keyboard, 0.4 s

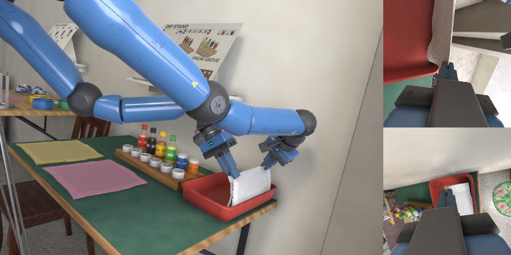R 300 258 888, -12 79 61, 63 53 -57, 5. L 160 257 736, 58 77 -26, 58 -62 -53, 5. Base. Camera 384, 3 19 98, 99 -15 0

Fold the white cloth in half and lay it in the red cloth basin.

R> a17 f22 w16 l1 x5 L> a17 f22 w16 i2 j3 x5
